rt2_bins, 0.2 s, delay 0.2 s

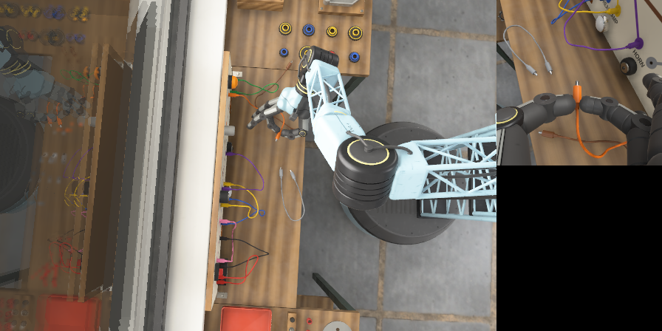R 689 -110 120, 35 60 -72, 90 -43 8, 4, tips 0 -17 158, 30 94 177, 0 10 161, -30 94 177. Base. Camera 792 120 1467, 0 -9 -100, -100 -3 1

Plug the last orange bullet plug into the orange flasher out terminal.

0 131 128 133 128 128 104 255 128 130 127 128 129 127 128 125 126 128 128 127 128 128 128
